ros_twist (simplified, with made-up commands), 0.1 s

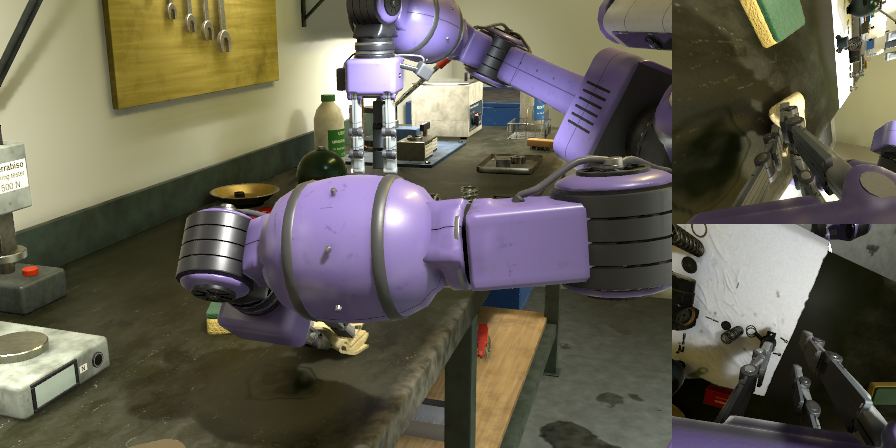R 430 -400 161, 0 0 -100, 50 87 0, 35. L 635 -17 32, -51 -60 -61, -39 -47 79, 5. Camera 842 808 383, -26 -93 -25, -96 28 -3

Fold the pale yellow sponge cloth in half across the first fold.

right_twist: {linear: {x: 0.000, y: -0.001, z: 0.000}, angular: {x: 0.00, y: 0.00, z: 0.00}}
right_gripper: {position: 0.035}
left_twist: {linear: {x: 0.011, y: 0.012, z: 0.030}, angular: {x: 0.00, y: 0.00, z: 0.00}}
left_gripper: {position: 0.035}
